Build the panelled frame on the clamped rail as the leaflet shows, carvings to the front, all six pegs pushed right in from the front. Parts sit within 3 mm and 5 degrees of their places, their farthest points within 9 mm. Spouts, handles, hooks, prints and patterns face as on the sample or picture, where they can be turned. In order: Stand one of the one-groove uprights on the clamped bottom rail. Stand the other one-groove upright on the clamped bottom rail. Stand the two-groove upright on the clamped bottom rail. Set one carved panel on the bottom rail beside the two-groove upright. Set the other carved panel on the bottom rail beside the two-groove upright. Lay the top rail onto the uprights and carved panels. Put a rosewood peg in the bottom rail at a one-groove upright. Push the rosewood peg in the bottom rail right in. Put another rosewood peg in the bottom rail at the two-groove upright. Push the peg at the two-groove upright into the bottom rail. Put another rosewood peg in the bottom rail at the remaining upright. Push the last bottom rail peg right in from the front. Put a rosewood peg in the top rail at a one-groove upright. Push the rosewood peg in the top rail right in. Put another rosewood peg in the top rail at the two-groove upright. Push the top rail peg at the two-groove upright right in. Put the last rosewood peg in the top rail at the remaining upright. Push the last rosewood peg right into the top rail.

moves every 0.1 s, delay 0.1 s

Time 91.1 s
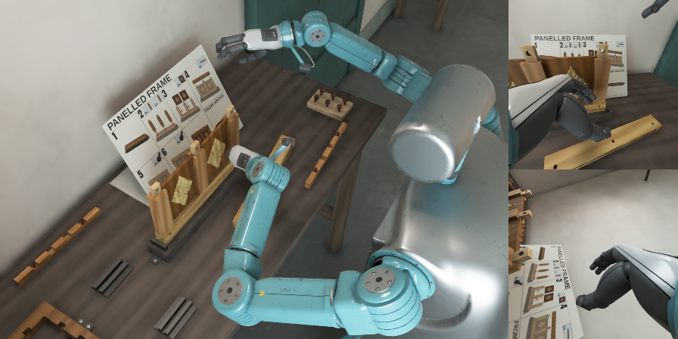C548 R487725545430568522430440462060t515509624i521584625m504585625e600740541 L501775501527574562590503457065t515493624i521414626m504413626e492755391

L512545503503499499500
L508536503503499500500e514520497
L504526502502499500500e509512498
L501513501
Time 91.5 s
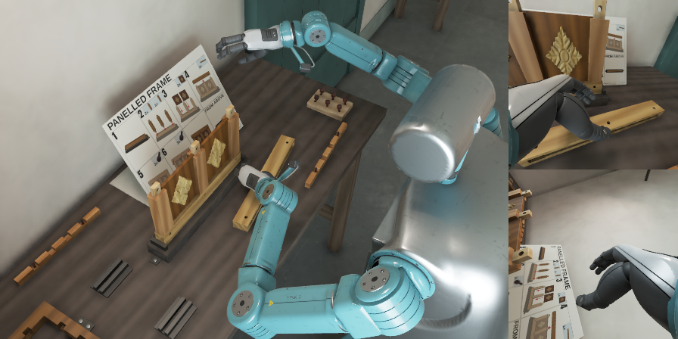C548 R487725545430568522430440462060t515509624i521584625m504585625e600740541 L505792502527571565591504458065t515493624i521414626m504413626e500767389

hold
L500500500
hold
L500501501t500496500i500502500m500503500
L499507503t500494500i500504500m500505500
L499514504500499500500i500504500m500505500
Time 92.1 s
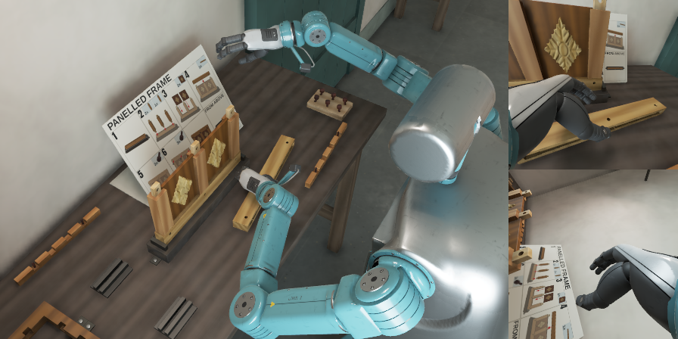C548 R487725545430568522430440462060t515509624i521584625m504585625e600740541 L505794502527571565591504458064t515493624i521414626m504414626e501768389

L500518504t500498500i500500499m500501500
L501519503t500493500i500504500m500502500
L501517502t500498500i500502500m500503500
L501514501t500496500i500505500m500505500
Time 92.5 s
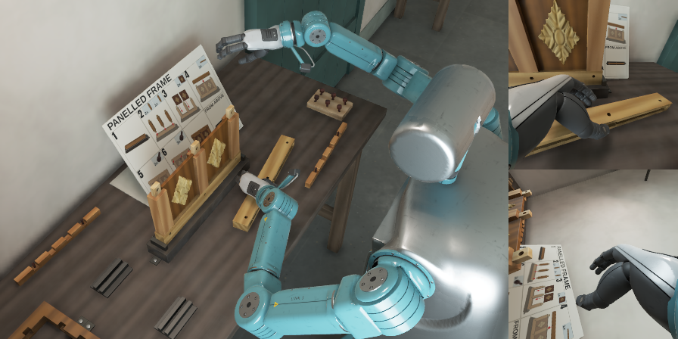C548 R487725545430568522430440462060t515509624i521584625m504585625e600740541 L505801504527571565591504459055t515487624i521417625m504418626e504771390

L500509500t500496500i500505500m500505500
L500503500i500505500m500506500
Lt500496500i500505500
Lt500502500i500505500m499506500
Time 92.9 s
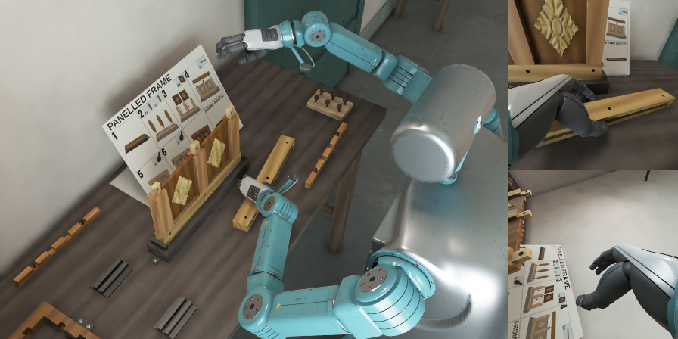C548 R487725545430568522430440462060t515509624i521584625m504585625e600740541 L505805504526571566591504459045t515482624i521424625m505422626e505773390

Lt500502500i500505500m499506500
Li500505500m499506500
Li500499500m500506499
Lm500506499
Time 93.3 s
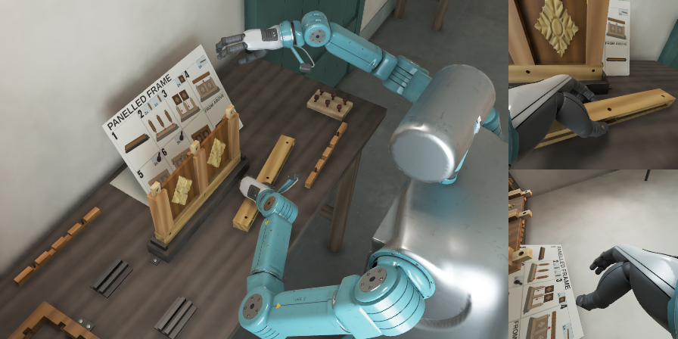C548 R487725545430568522430440462060t515509624i521584625m504585625e600740541 L505805504526571566591504459041t515484624i521429626m504428626e505773390

Lm500506500
Lt501488499i500508499m500504499
Lt502476495i499516496m500506497
Lt503468491i499520494m500510496
Lt502470492
